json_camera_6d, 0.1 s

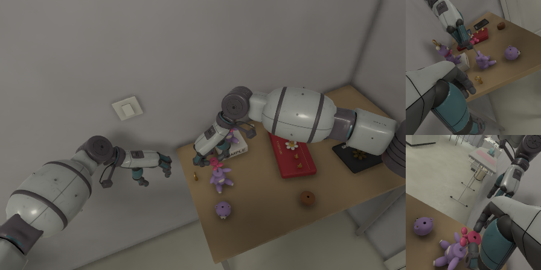R 38 95 877, 17 63 76, -95 32 -5, 14, tips 24 34 133, 26 80 135, 8 56 78. L -171 155 905, 16 63 76, -89 43 -17, 61, tips 21 -17 153, 30 -98 155, 6 -99 154. Base. Camera 872, -16 -63 -76
{"right": {"position": [0.038, 0.095, 0.877], "rotation": [0.274, 0.711, -0.647, -0.946, 0.319, -0.051], "gripper": 0.014, "thumb": [0.024, 0.034, 0.133], "index": [0.026, 0.080, 0.135], "middle": [0.008, 0.056, 0.078]}, "left": {"position": [-0.171, 0.155, 0.905], "rotation": [0.431, 0.648, -0.628, -0.887, 0.431, -0.165], "gripper": 0.061, "thumb": [0.021, -0.017, 0.153], "index": [0.030, -0.098, 0.155], "middle": [0.006, -0.099, 0.154]}, "base": [0.000, 0.000, 0.000]}

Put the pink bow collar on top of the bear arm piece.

{"right": {"position": [0.040, 0.095, 0.879], "rotation": [0.263, 0.703, -0.661, -0.948, 0.314, -0.043], "gripper": 0.000, "thumb": [0.025, 0.040, 0.131], "index": [0.027, 0.074, 0.132], "middle": [0.008, 0.056, 0.078]}, "left": {"position": [-0.172, 0.155, 0.905], "rotation": [0.431, 0.648, -0.628, -0.887, 0.431, -0.165], "gripper": 0.062, "thumb": [0.022, -0.017, 0.153], "index": [0.030, -0.098, 0.155], "middle": [0.006, -0.099, 0.154]}, "base": [0.000, 0.000, 0.000]}
